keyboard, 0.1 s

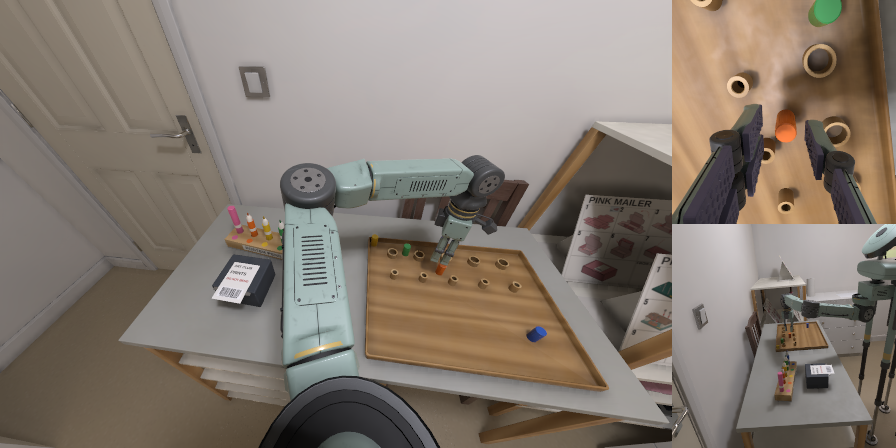R 300 489 419, -1 100 0, 41 1 91, 34. Base. Camera 581, 0 67 74, 100 0 0

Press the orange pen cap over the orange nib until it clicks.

> d4 f3 s1
